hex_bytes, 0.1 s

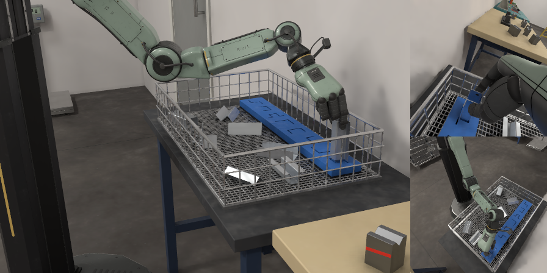R 332 488 1331, 30 95 6, 27 -2 -96, 11, tips 20 35 149, 21 76 150, 8 54 76, -13 51 68. Base. Camera 644, -1 36 93, 100 4 0

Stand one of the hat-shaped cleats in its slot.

7FC7F98088048137F4FFF800800800800800800800800800800800800800800800
